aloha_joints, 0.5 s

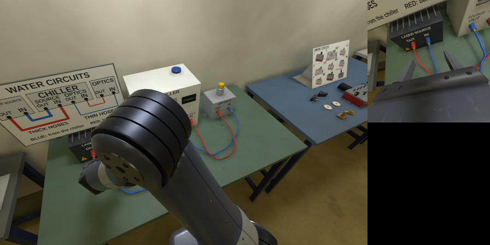R joints -60 39 99 -88 31 -61, 425 405 188, 73 23 -65, 31 -95 0, 77. Torso joints 595. Base. Camera 21 146 772, 69 -8 -72, -11 -99 0
[-1.049, 0.674, 1.735, -1.542, 0.540, -1.073, 0.70, 0.595, 0.000, 0.000, 0.000]

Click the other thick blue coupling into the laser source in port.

done
